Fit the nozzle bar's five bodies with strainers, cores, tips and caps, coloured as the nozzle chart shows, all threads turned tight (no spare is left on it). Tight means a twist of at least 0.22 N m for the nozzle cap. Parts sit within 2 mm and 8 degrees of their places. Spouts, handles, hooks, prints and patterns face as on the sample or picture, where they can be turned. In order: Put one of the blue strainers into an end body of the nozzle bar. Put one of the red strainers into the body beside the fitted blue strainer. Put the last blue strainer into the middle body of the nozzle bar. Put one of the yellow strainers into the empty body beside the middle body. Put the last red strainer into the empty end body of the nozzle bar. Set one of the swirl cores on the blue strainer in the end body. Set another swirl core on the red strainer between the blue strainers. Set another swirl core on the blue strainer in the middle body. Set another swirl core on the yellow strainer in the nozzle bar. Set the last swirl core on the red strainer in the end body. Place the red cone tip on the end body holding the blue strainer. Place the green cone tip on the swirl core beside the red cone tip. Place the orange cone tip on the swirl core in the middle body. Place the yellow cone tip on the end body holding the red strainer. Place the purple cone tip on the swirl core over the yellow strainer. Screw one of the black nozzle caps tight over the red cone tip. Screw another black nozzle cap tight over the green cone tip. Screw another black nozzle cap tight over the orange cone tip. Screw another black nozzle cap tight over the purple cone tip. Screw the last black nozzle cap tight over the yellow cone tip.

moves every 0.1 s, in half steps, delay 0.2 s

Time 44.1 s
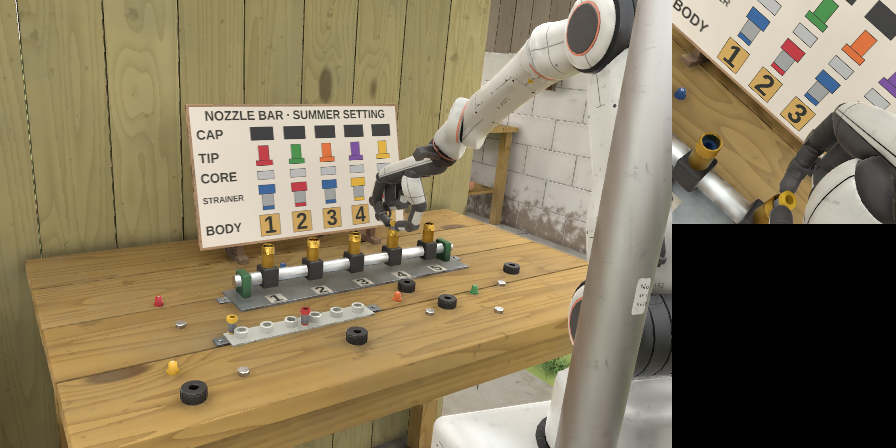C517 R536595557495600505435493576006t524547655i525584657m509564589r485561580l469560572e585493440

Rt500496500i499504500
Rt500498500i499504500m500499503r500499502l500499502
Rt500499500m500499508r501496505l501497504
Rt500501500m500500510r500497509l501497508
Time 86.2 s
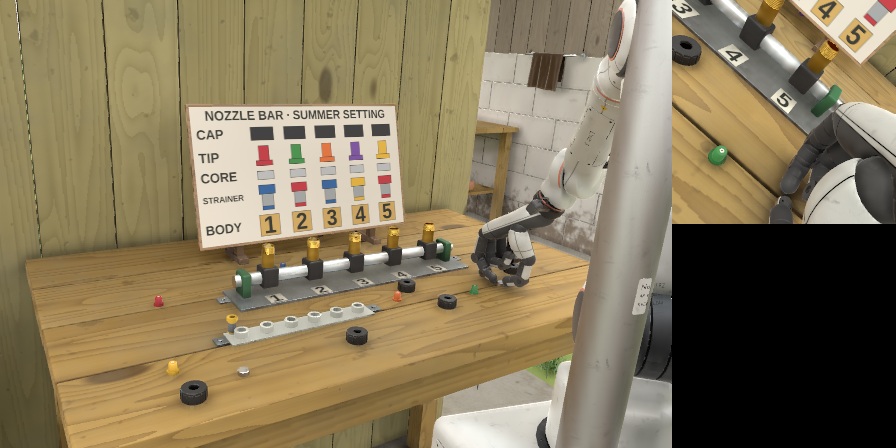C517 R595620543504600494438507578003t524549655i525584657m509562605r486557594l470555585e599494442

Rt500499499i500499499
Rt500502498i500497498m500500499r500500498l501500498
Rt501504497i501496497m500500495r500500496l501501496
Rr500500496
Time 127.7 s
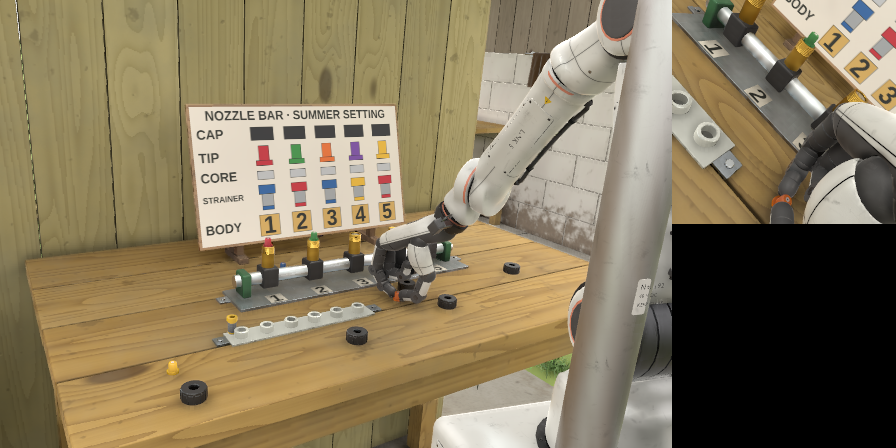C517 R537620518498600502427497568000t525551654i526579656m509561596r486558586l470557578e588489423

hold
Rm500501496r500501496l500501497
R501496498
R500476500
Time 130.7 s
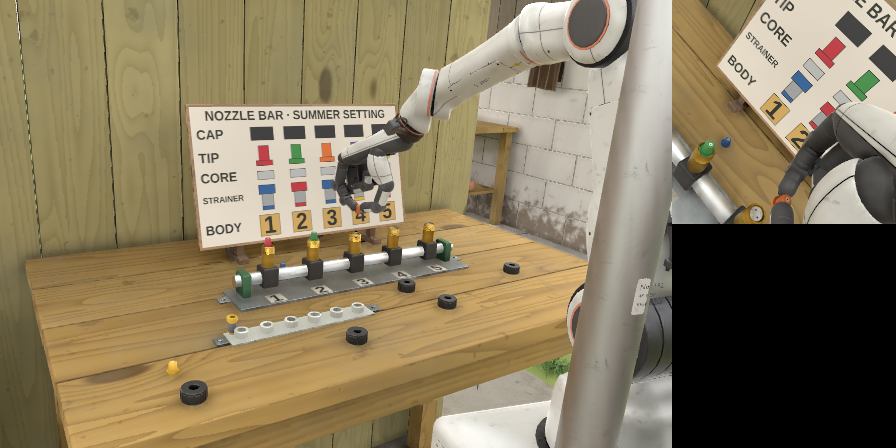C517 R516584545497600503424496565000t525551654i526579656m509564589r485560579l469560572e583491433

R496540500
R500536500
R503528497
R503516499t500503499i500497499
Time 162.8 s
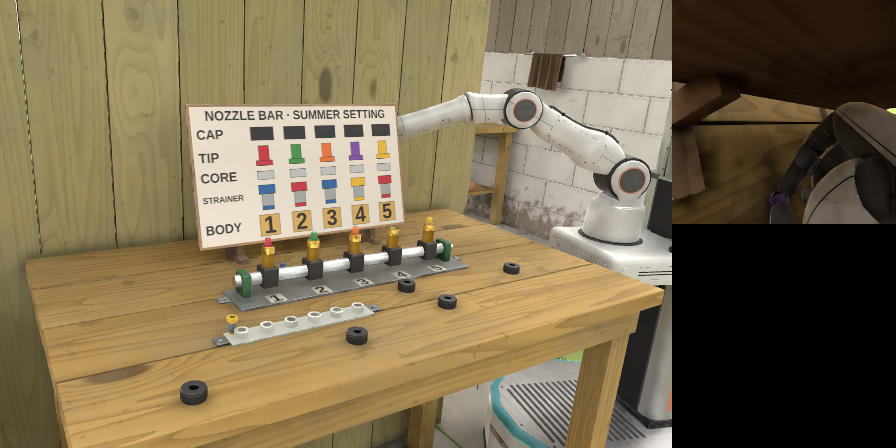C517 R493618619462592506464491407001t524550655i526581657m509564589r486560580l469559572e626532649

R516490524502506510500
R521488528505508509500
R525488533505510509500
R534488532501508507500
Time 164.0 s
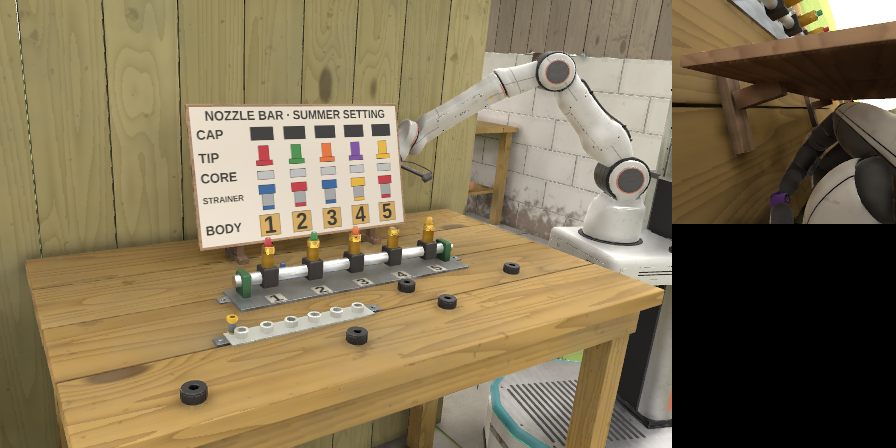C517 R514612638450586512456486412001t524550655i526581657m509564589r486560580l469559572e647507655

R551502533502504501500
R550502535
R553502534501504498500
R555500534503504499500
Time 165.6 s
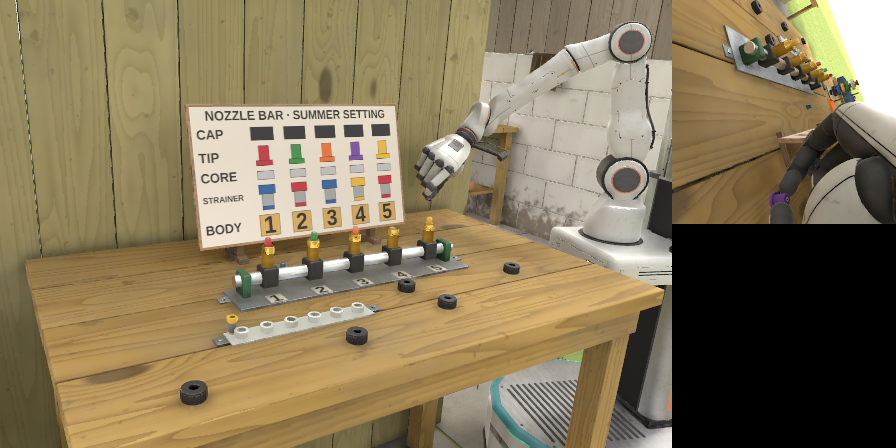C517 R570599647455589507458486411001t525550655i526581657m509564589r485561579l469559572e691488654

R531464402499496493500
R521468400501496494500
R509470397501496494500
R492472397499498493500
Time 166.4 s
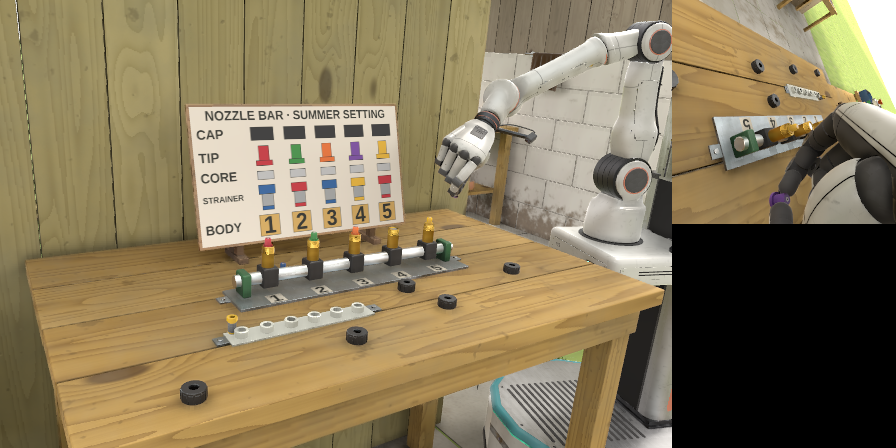C517 R574586601464593508460492409001t525550655i526581657m509564589r485561579l469559572e699488650

R437490412497498497500
R431492416497498497500
R430494420
R427496421496498498500
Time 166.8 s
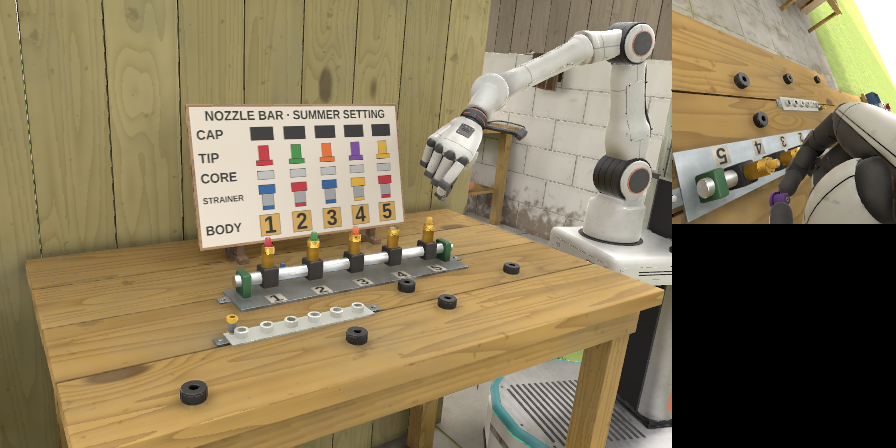C517 R561584582468594508461494408001t525550655i526581657m509564589r485561579l469559572e682490643

R430498424
R434498435
R445498446497498501500
R458498460
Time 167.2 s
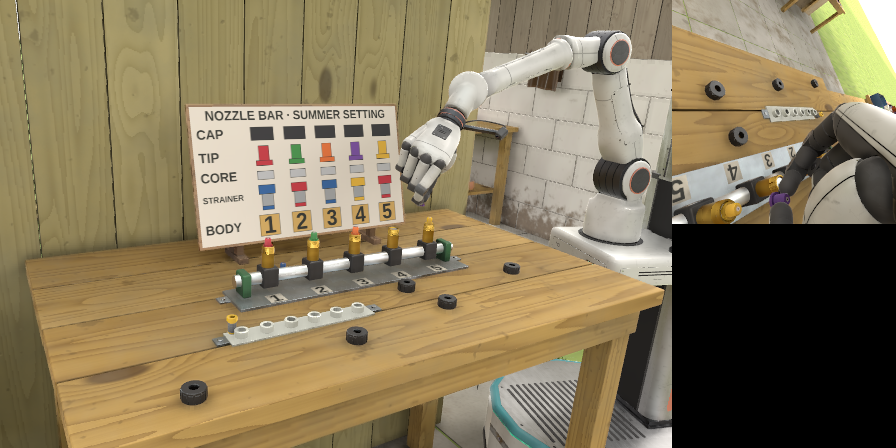C517 R547584567470595507461495408001t525550655i526581657m509564589r485561579l469559572e669495636

R469500470497500501500
R483498484497500501500
R494498498
Rt501506497i500495497
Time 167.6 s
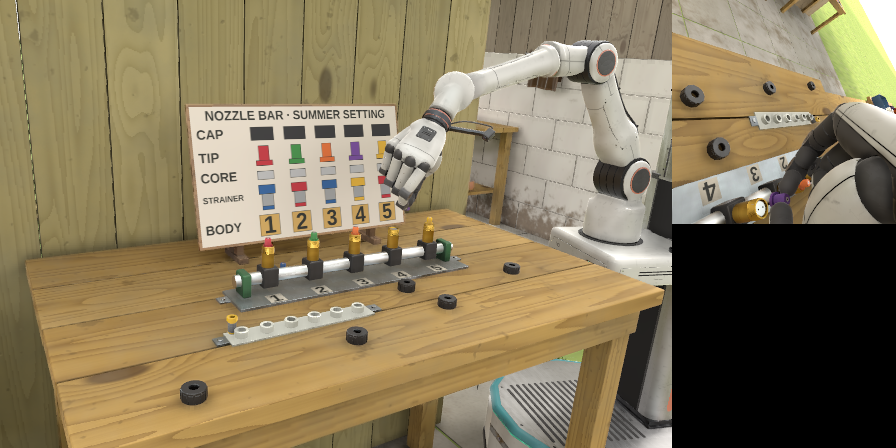C517 R539584558471595507461495408001t525550655i526581657m509564589r485561579l469559572e658502629

Rt501504498i500497498m500500501r500500501
Rt501503499m500500503r500499502l501499502
Rm500499504r500499503l501499503
R500498504m500499504r500499503l501499503
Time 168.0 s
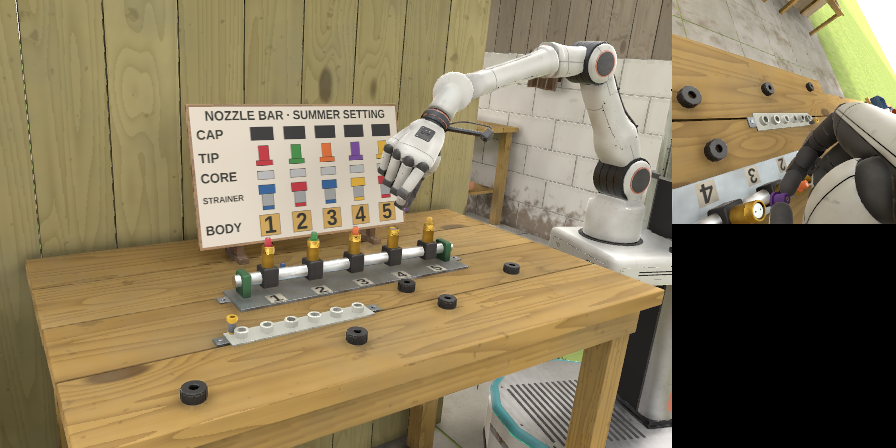C517 R538584558470595506462494408001t525550655i526581657m509564590r486560580l469559573e658502630

Ri500497499l501499502
R500496504
hold
hold
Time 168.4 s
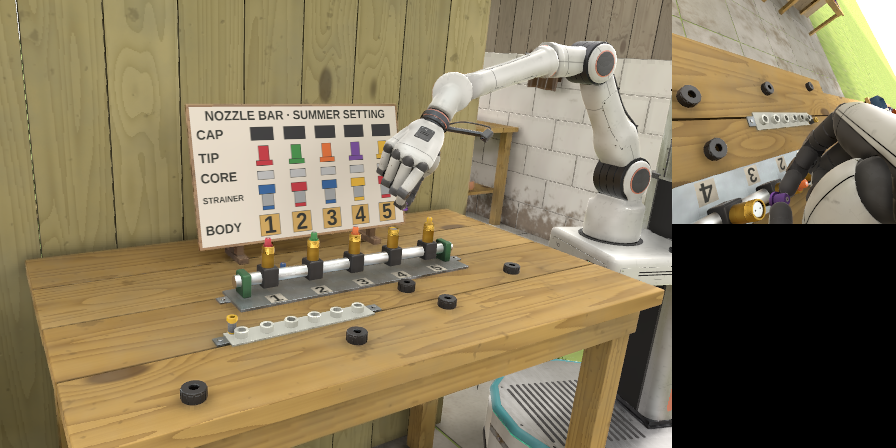C517 R538584558470595506462494408000t525550655i526581657m509563594r486559583l469558576e658502630

hold
R492506499
R483516499
R480526500
R483528499
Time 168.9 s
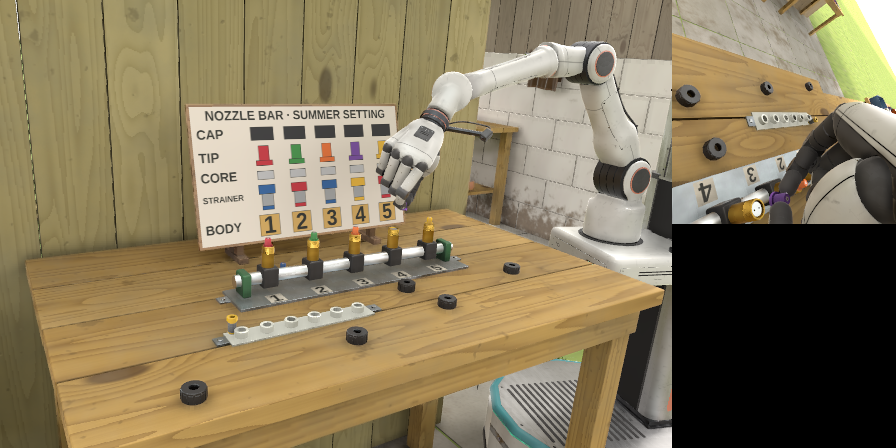C517 R537584558470595506462494408000t525550655i526581657m509563594r486559583l469558576e657503629

R489528500
R497526501
R501522503
R502516501t500502499i501498499m500500501r500500501
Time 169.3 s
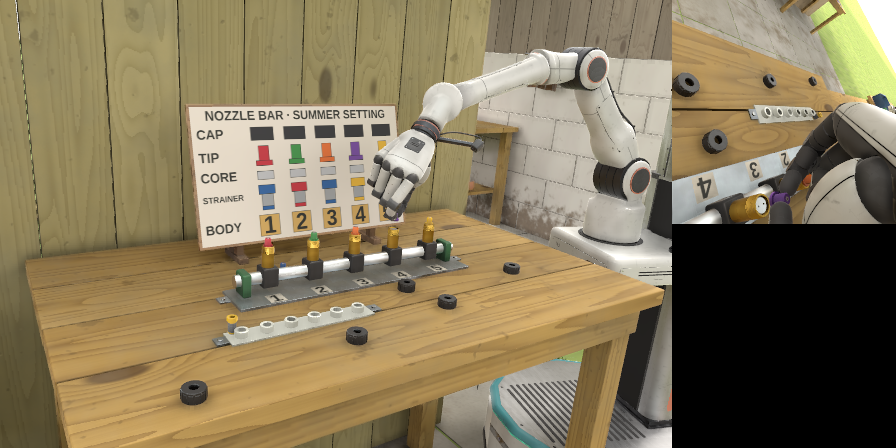C517 R533591558471595506462494408000t525550655i526581657m509563594r486559583l469558576e653506628

Rt500501500i500499500r500500501
R503502503t500499500i500501500m500500499r500500499
Rt500498500m500500499r500500499
Rt500497500i500502500
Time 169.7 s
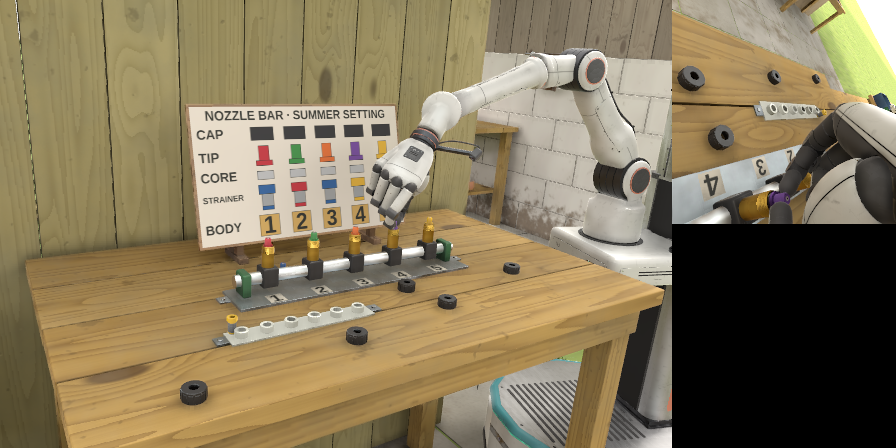C517 R533595558470595506462494408000t525550655i526581657m509563594r486559584l470558576e652507628

Rt500497500i499503500
Rt500496500i499504500
R502498501t500496500
Rt500499500i500502500m500500504r500499503l500499502
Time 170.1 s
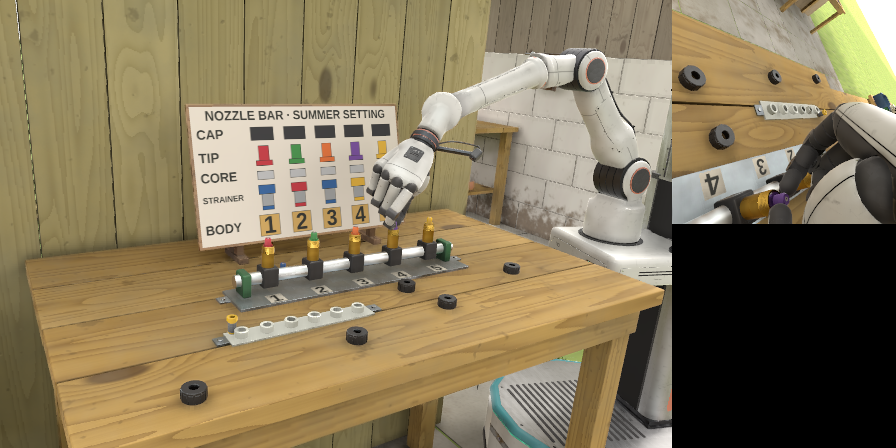C517 R534595558470595506462494408005t525547655i525584657m509563593r486559583l470558576e652507628

Rt500501500m500499508l500500504
Rt499502500i500500499m500500508l500500504
R501494503t499499500i500502499m500500503r500500503l500500504
R501482503t499498500i499503499m500500503
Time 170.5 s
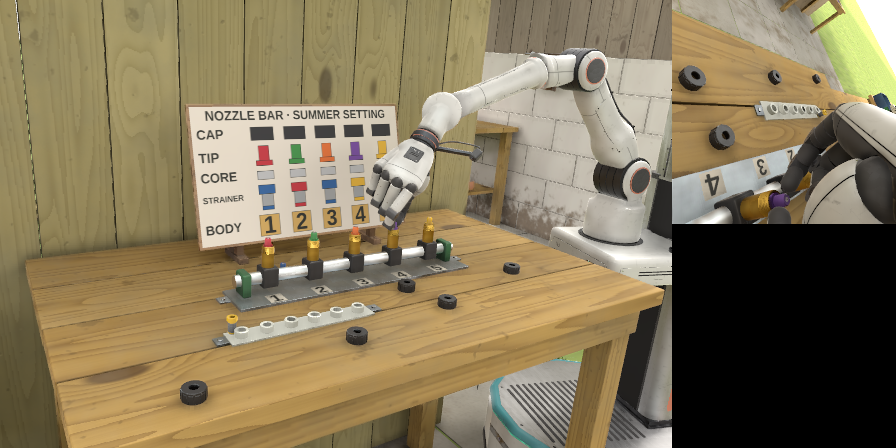C517 R534595558470595506462494408007t525546655i525587657m509562599r486558586l469557579e652507628

R501466503m499500503r500500503l500500502
R504448506500502500500i500501500r500500503l501500502
R510438513m500500503
R528440531501502498500m500500502r500500503l501499501
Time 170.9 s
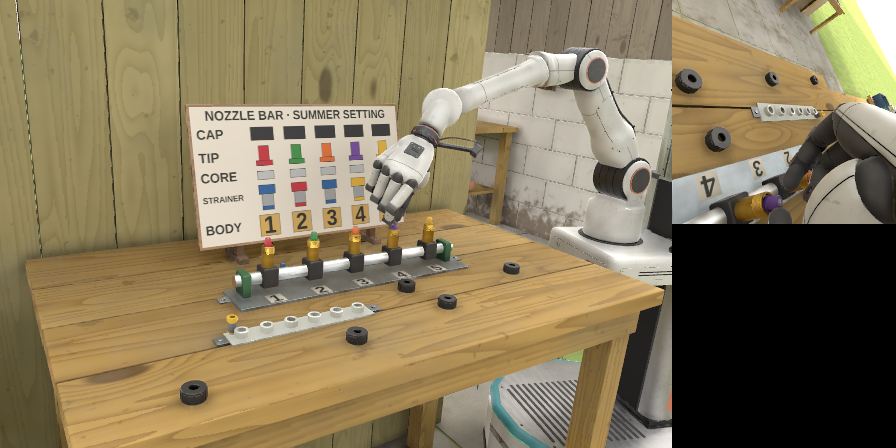C517 R533591558470595506462494408010t524544655i525589656m509562603r486558589l469557582e653506628

R547454553499504497500l500499501
R560474569497506497500r500499502
R565494576500506496500l501499501
R567508577500504496500r500499501
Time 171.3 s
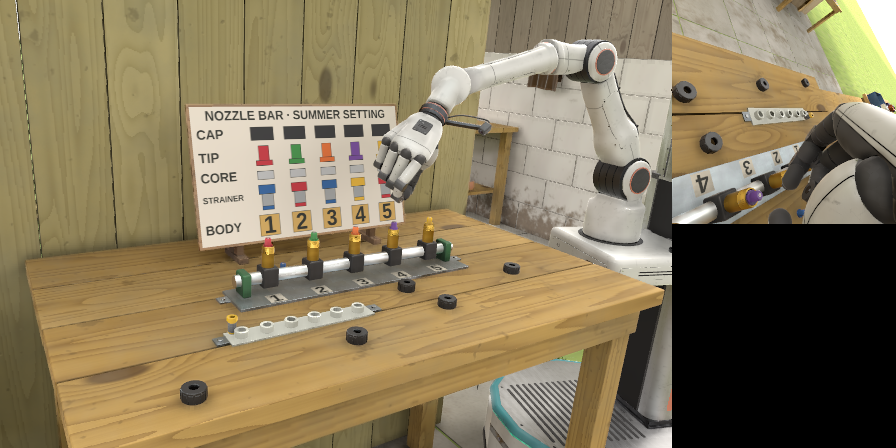C517 R539580564471595506459494409011t524544655i525590656m509562605r486558592l469556584e661500633

R568512575500504496500
R567514577501506494500
R569516577499506493500
R569518577499506493500
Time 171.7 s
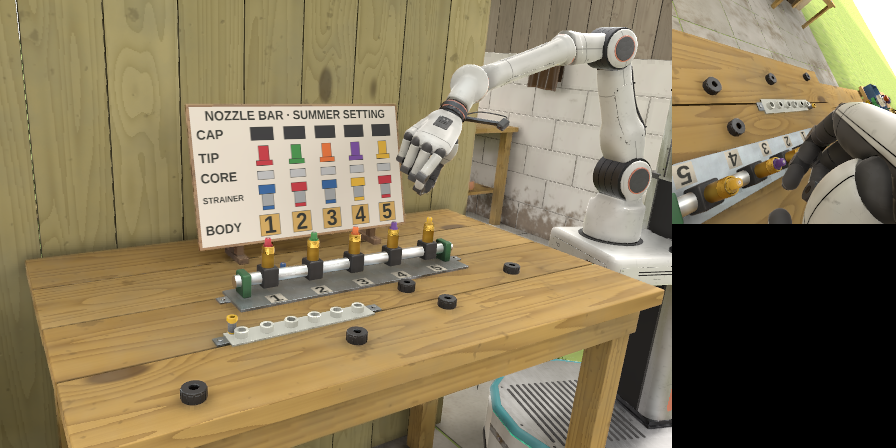C517 R554580580472596506456493411011t524544655i525590656m509562605r486557594l470555585e676492641

R568516575501506494500
R565516571500506496500
R560516569500504496500
R553514560501504494500
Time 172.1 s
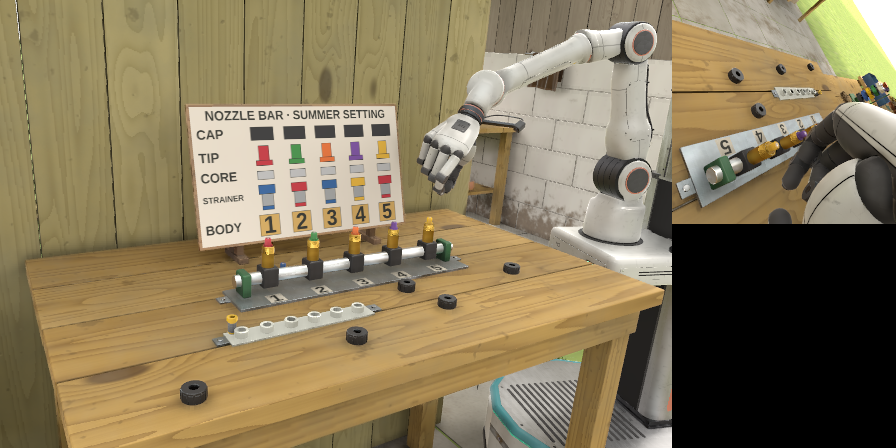C517 R568583596476597505452493413011t524544655i525590656m509562605r486557594l470555585e691488648

R542512549
R531510535502502496500
R522506525502502496500
R512504514
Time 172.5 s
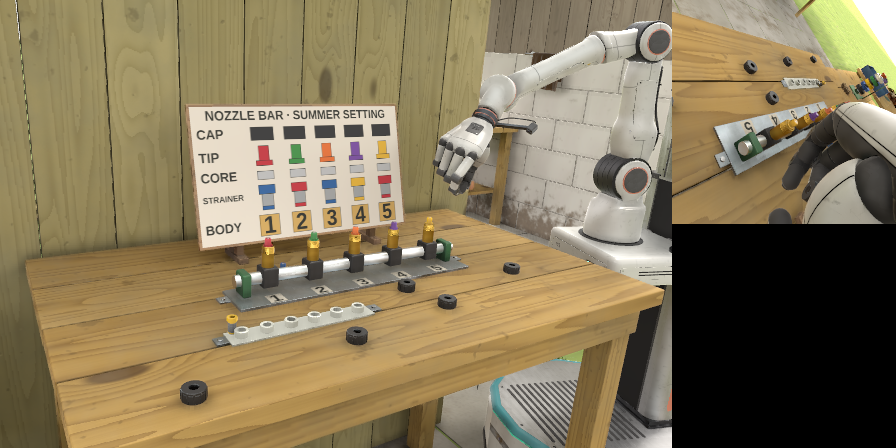C517 R581586610478597505449492414011t524544655i525590656m509562605r486557594l470555585e704487651

hold
hold
hold
hold
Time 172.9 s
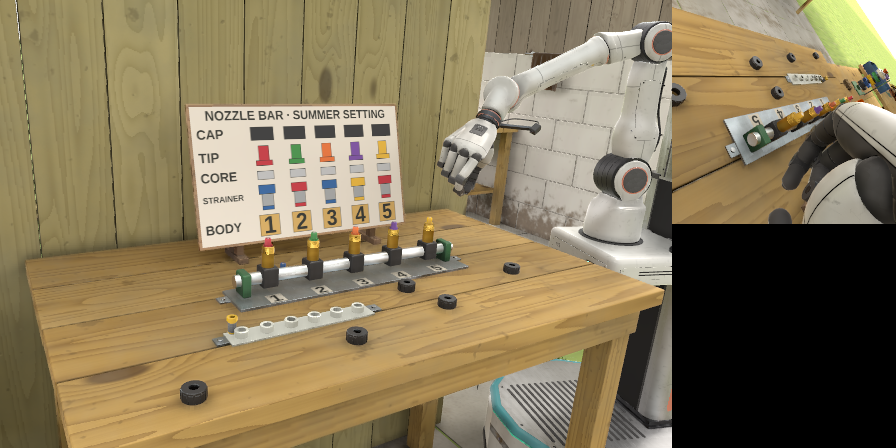C517 R583587612479598505448493415011t524544655i525590656m509562605r486557594l470555585e705487651

hold
B499501500
B496505498
B491511496
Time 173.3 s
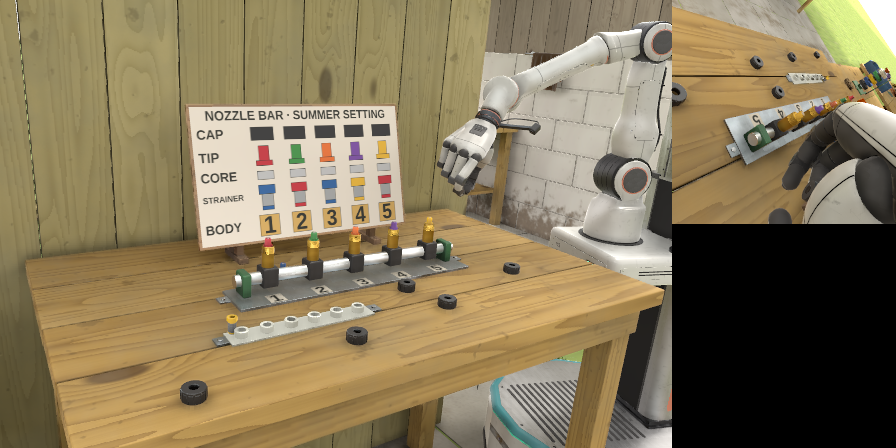C517 R583587612479598506448494415011t524544655i525590656m509562605r486557594l470555585e705487651

B486517495
B482522493
B478526491
R502498501 B474531489
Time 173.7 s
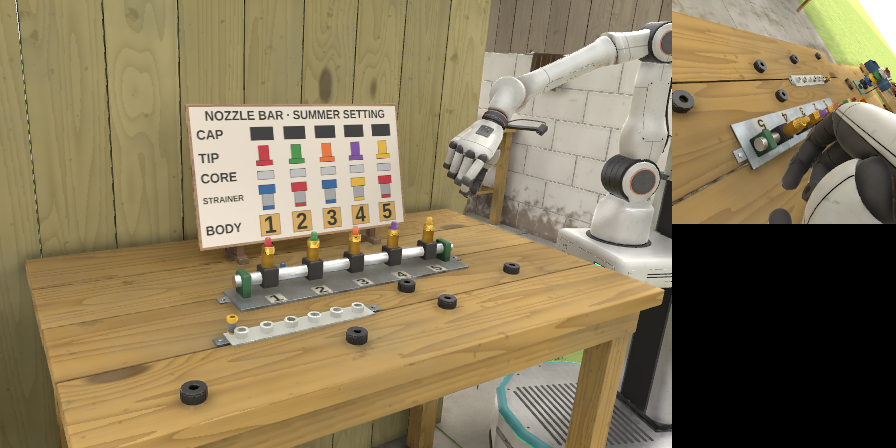C517 R589587609479598506447494416011t524544655i525590656m509562605r486557594l470555585e711487645

B471536488
B468541487
B465544485
B462546484
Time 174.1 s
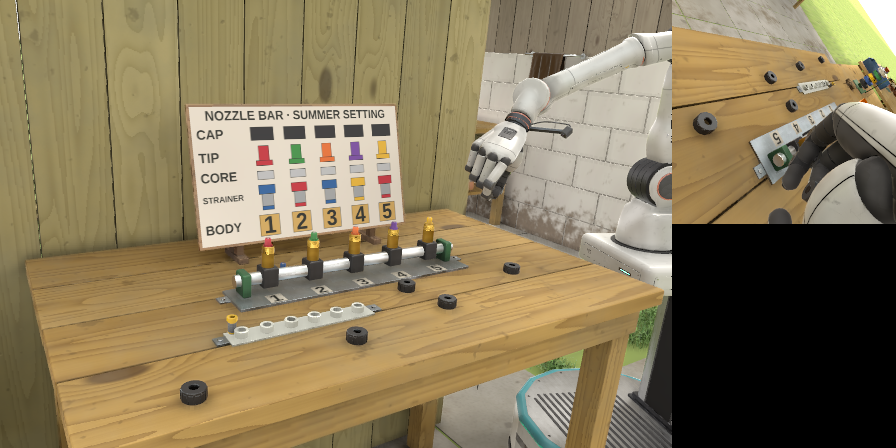C517 R601587602480598506444494417011t524544655i525590656m509562605r486557594l470555585e722487637

B459550483
B457553483
B457554482
B456555481
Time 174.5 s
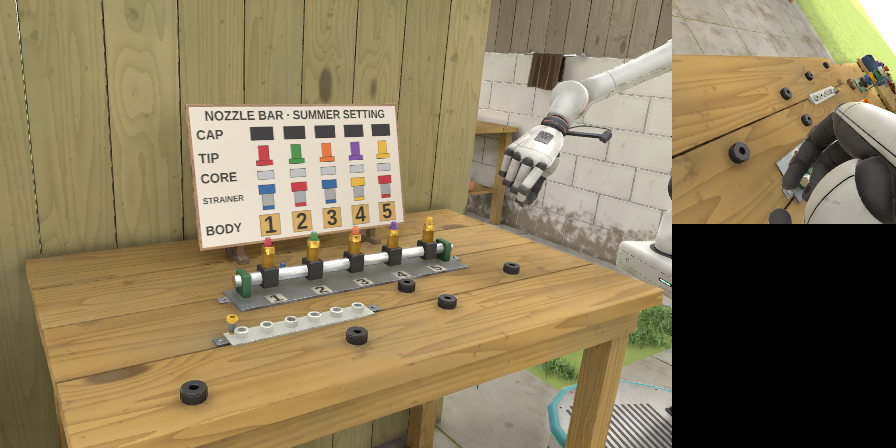C517 R619587591480598507440494420011t524544655i525590656m509562605r486557594l470555585e742487620

B456556481
B455557481
B456555482
B456554482
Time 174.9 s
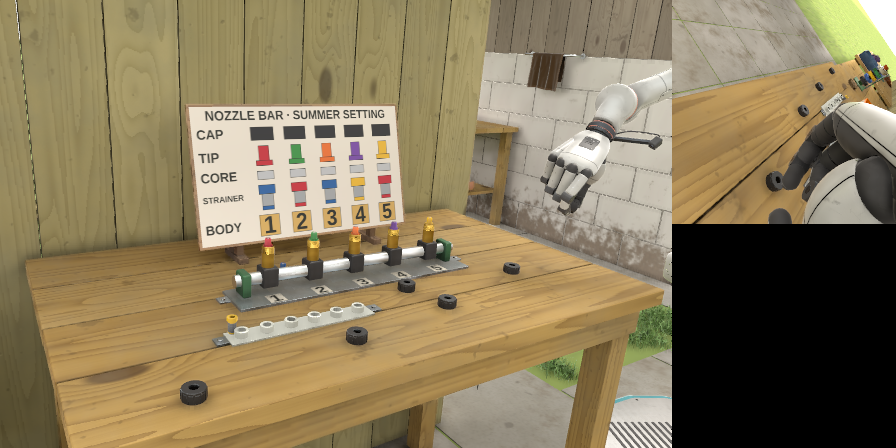C517 R642587574480598509435494424011t524544655i525590656m509562605r486557594l470555585e769487593

B457552482
B460549483
B462548484
B464545486
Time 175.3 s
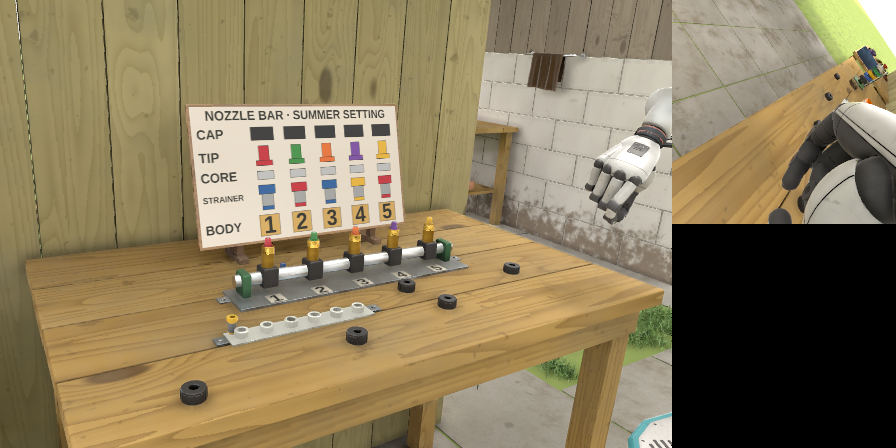C517 R661587560481598510431494428011t524544655i525590656m509562605r486557594l470555585e789487572

B467540487
B471535488
B474531489
B478527491
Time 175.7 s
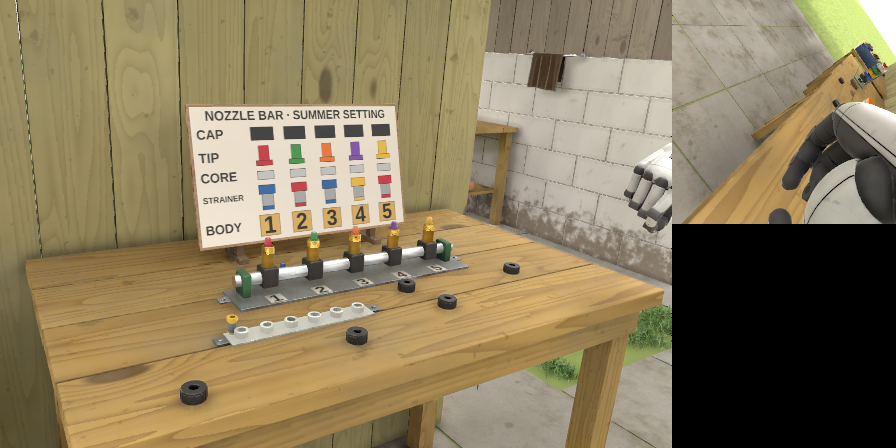C517 R674587548481598511429494430011t524544655i525590656m509562605r486557594l470555585e800487558

B482522492
B487517494
B491511496
B496505498
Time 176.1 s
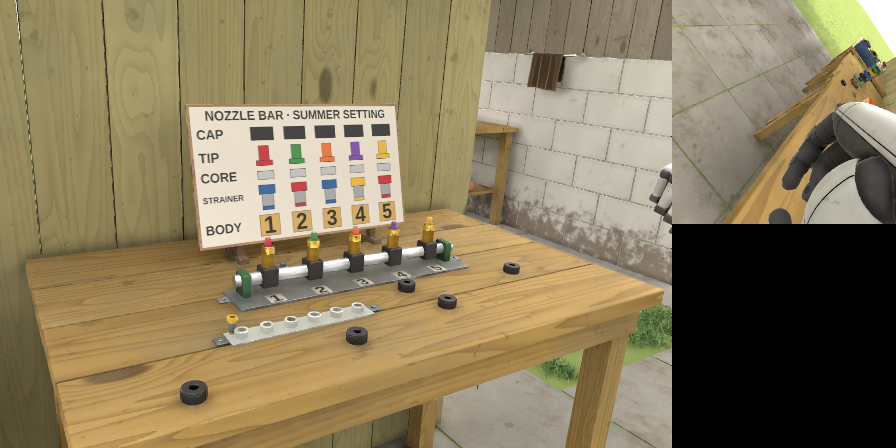C517 R683587540481598511427494432011t524544655i525590656m509562605r486557594l470555585e811487544

B500502499
B503504499
B507508498
B510511496
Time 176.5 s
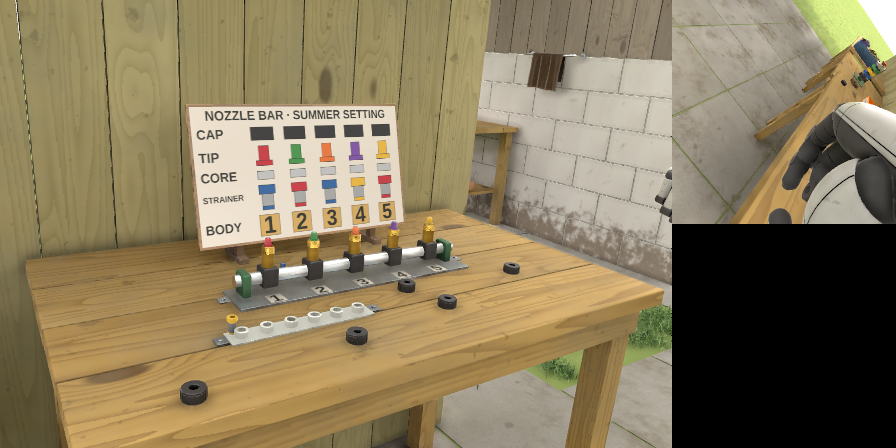C517 R684587539481598511426494433011t524544655i525590656m509562605r486557594l470555585e812487542

B514515494
B517519493
B520522492
B523525491
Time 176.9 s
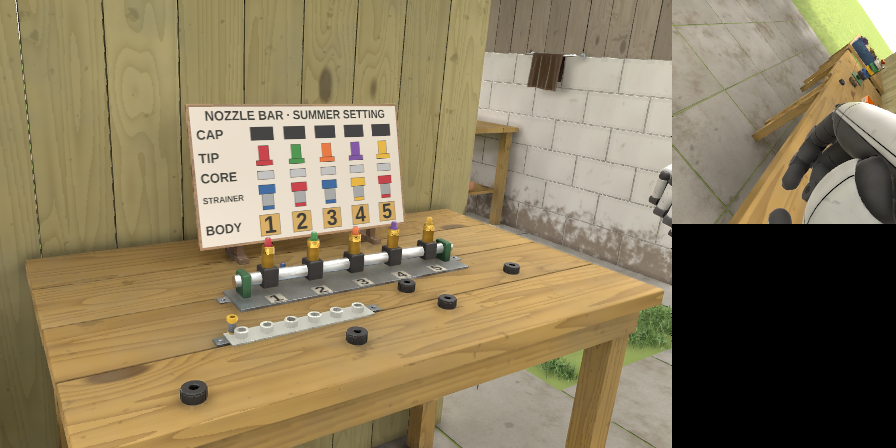C517 R678587536482598511425494434011t524544655i525590656m509562605r486557594l470555585e807487538

B526529489
B529532488
B532535487
B535537486
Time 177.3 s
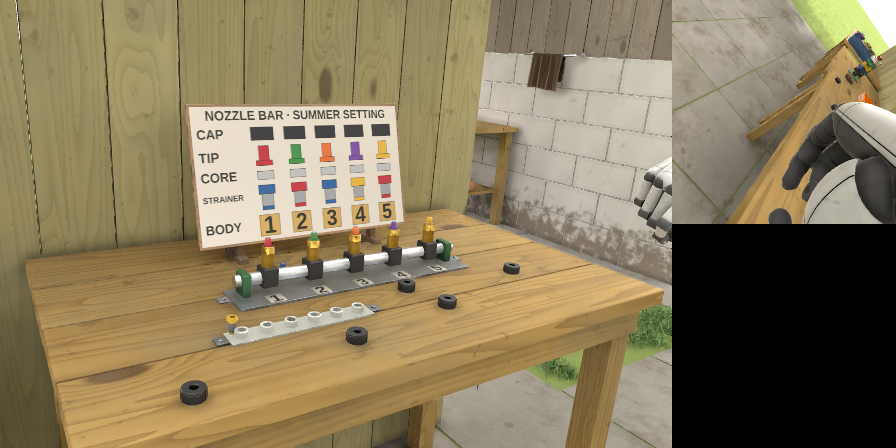C517 R667587530482598512423494436011t524544655i525590656m509562605r486557594l470555585e796487529

B537540485
B539542484
B541544483
B543546482
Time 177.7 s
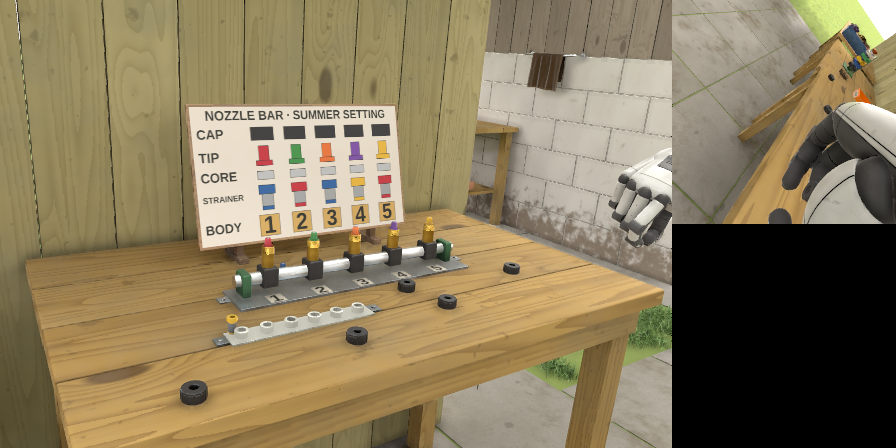C517 R647587520483598513420494440011t524544655i525590656m509562605r486557594l470555585e774487511

B545548482
B547550481
B548552480
B549552480
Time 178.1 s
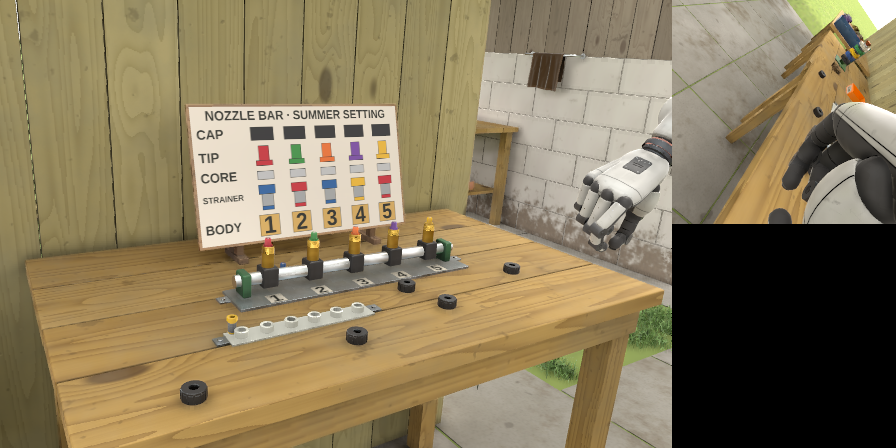C517 R628587512483598514417494444011t524544655i525590656m509562605r486557594l470555585e758487499

B549552480
B550554480
B550555480
B550554479
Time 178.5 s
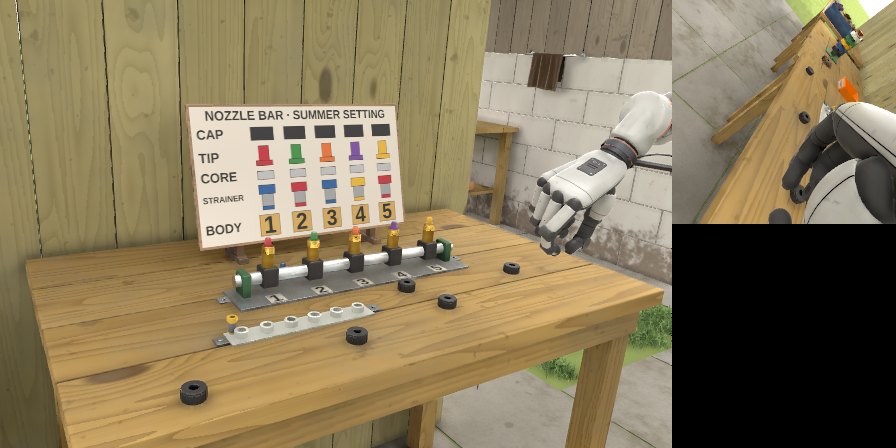C517 R599587502484598515414494450011t524544655i525590656m509562605r486557594l470555585e725487478

B551553479
B551554480
B550553480
B549553480
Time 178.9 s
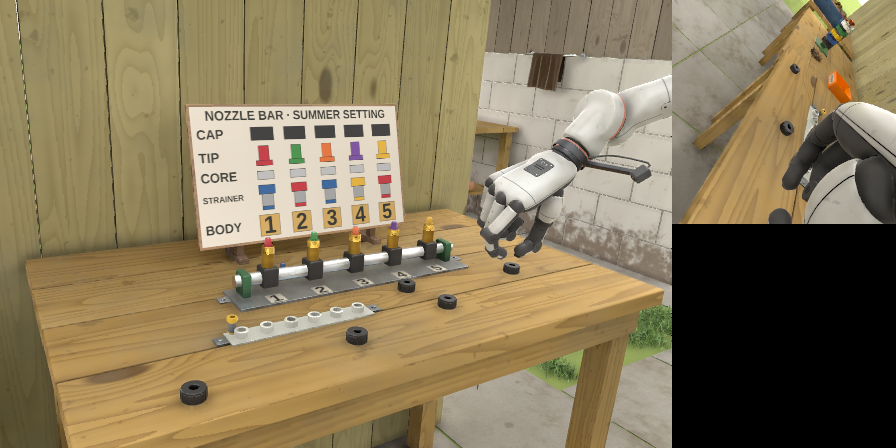C517 R573587494485598516411494455011t524544655i525590656m509562605r486557594l470555585e697487462

B548551480
B546550481
B545548482
B543546483
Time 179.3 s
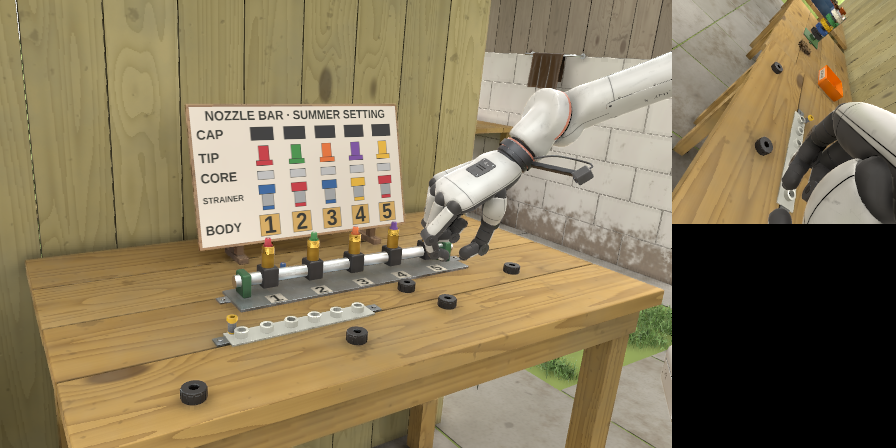C517 R548587489486598517408494461011t524544655i525590656m509562605r486557594l470555585e670487449

B540543483
B538542484
B537540485
B535537486
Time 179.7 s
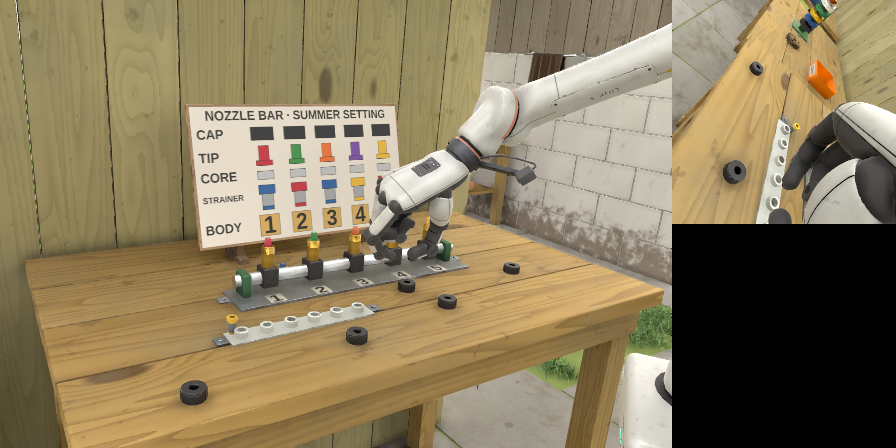C517 R528587486487598517406494465011t524544655i525590656m509562605r486557594l470555585e651487442

B531534487
B528531488
B526528489
B523524491
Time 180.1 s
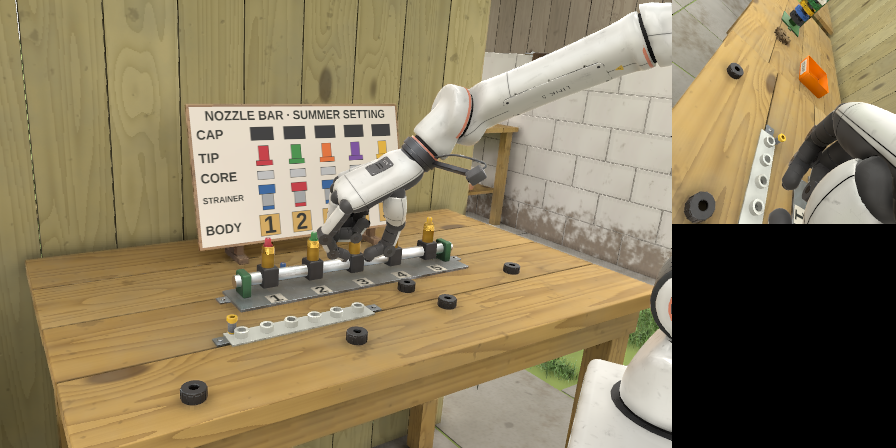C517 R509587483488598518405494469011t524544655i525590656m509562605r486557594l470555585e626487433

B519521493
B516518493
B513514494
B509510496
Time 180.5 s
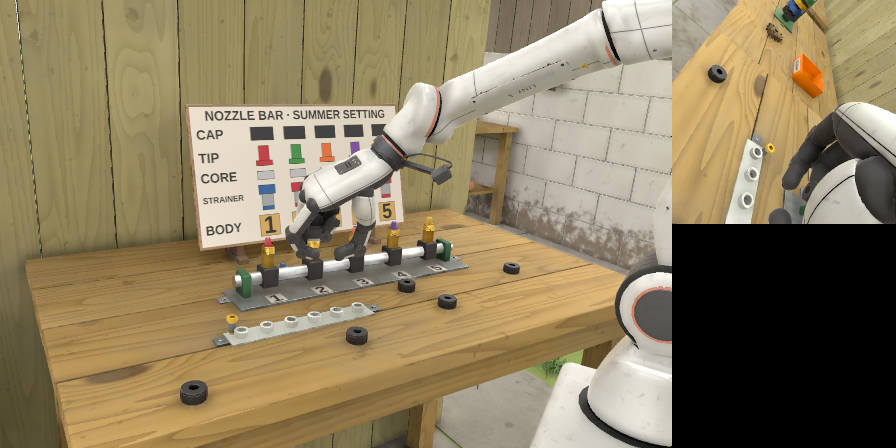C517 R499587482489598518404494472011t524544655i525590656m509562605r486557594l470555585e616487430

B506507498
hold
hold
hold
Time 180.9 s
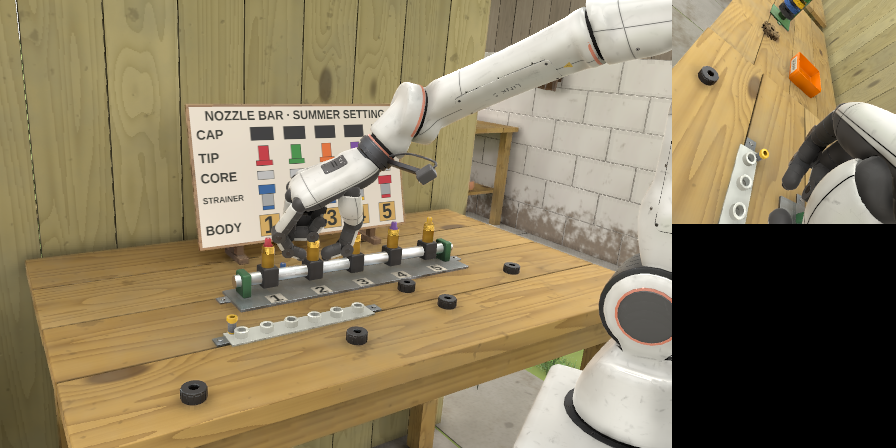C517 R494587482489598518404494473011t524544655i525590656m509562605r486557594l470555585e610487428

R490504483498504499500t500495500i499504500
R474512463496510500500t499490500i498510500
R462518442494516499500t499489500
R454522430492520499500
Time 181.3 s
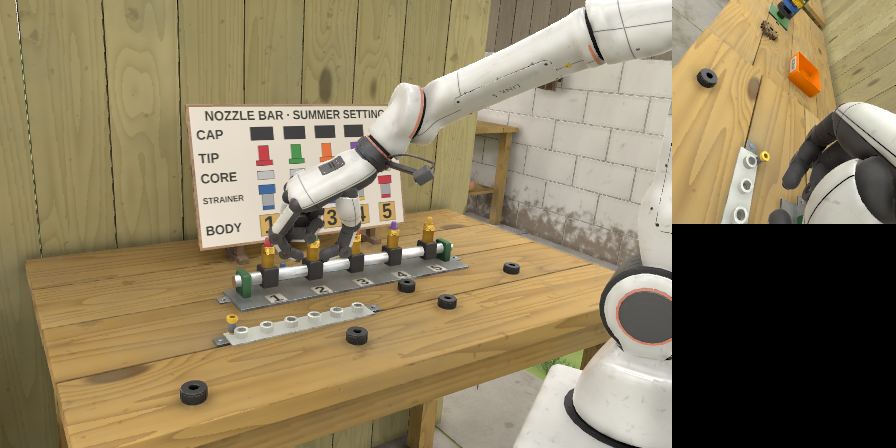C517 R492589478490598517403494476017t524540655i524594657m509562605r486557594l470555585e610487428

R449522426492522499500t500497500i500502500
R449524426491522501500
R452520429493520501500
R456520435493518501500
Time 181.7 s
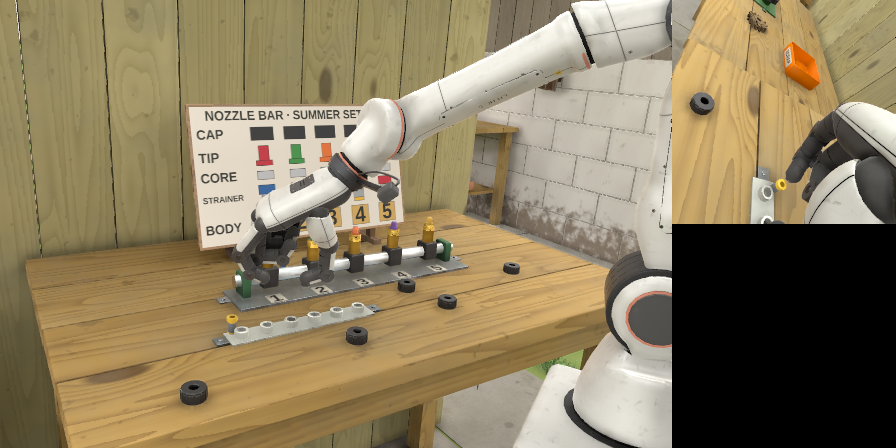C517 R481594463494599512400495492027t523533655i523600657m509562605r486557594l470555585e606487430

R459516439493516501500
R461518440493516501500
R461518440493516501500
R460518441493516501500
